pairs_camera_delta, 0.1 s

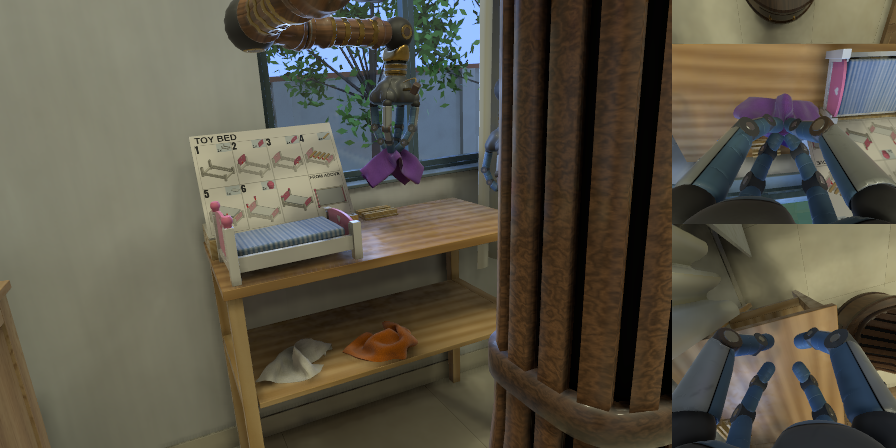R 518 -114 1370, 8 96 26, -63 25 -74, 46, tips 0 -33 179, 33 0 179, 0 33 179, -33 0 179. L 153 -210 1227, -1 97 23, -42 21 -89, 8, tips 0 14 180, 14 0 180, 0 -13 180, -13 0 180. Base. Camera 1144, -8 -96 -26

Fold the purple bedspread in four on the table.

R: position x=+0 y=-2 z=+0 rotation rx=+0.1 ry=+0.0 rz=+0.0 grip=+1 thumb thumb_x=+0 thumb_y=+0 thumb_z=+0 index index_x=+0 index_y=+0 index_z=+0 middle middle_x=+0 middle_y=+0 middle_z=+0 ring ring_x=-1 ring_y=+0 ring_z=+0 | L: position x=-32 y=-4 z=-16 rotation rx=-0.9 ry=-0.3 rz=+1.3 grip=-8 thumb thumb_x=+0 thumb_y=-23 thumb_z=-14 index index_x=-33 index_y=+0 index_z=-22 middle middle_x=+0 middle_y=+33 middle_z=-23 ring ring_x=+33 ring_y=+0 ring_z=-23 | base forward=+0 left=+0 turn_left=+0.0
